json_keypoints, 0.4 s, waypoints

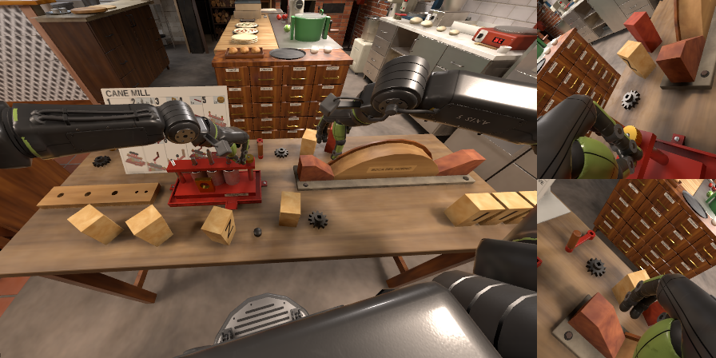R 434 -268 1007, 0 0 -100, 100 0 0, 56, tips 15 11 124, 24 83 126, 6 82 125, -10 40 66, -21 39 59. L 505 -33 943, 8 -9 -99, -58 81 -12, 0, tips 12 -42 122, 23 -45 124, 7 -51 125, -10 -42 57, -22 -41 52. Base. Camera 93 -19 1317, 64 -15 -75, -23 -97 0
{"right": {"points": [433.4, -268.0, 1126.7, 395.5, -267.9, 1006.6, 471.9, -267.9, 1006.8], "thumb": [15.1, 11.0, 124.3], "index": [23.6, 82.5, 125.6], "middle": [5.9, 82.5, 125.2], "ring": [-9.9, 40.1, 66.2], "little": [-21.1, 39.0, 59.4]}, "left": {"points": [495.4, -21.8, 1062.2, 498.8, -25.0, 941.9, 510.3, -41.1, 944.3], "thumb": [12.2, -42.4, 122.3], "index": [22.7, -45.0, 123.8], "middle": [6.6, -51.1, 125.5], "ring": [-10.3, -42.4, 56.8], "little": [-21.8, -41.2, 51.5]}, "base": [0.0, 0.0, 0.000]}

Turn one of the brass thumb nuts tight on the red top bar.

{"right": {"points": [437.3, -268.2, 1124.9, 399.1, -268.2, 1005.0, 475.3, -268.2, 1004.9], "thumb": [15.0, 11.2, 124.3], "index": [23.5, 82.7, 125.6], "middle": [5.9, 82.9, 125.2], "ring": [-10.0, 40.1, 65.7], "little": [-21.6, 39.1, 58.9]}, "left": {"points": [530.0, -35.9, 1057.0, 532.4, -38.6, 936.7, 544.0, -54.9, 938.9], "thumb": [15.2, -43.0, 122.3], "index": [23.8, -49.1, 124.4], "middle": [5.9, -50.2, 124.9], "ring": [-10.3, -41.6, 59.7], "little": [-21.1, -40.9, 53.4]}, "base": [0.5, 0.1, 0.000]}
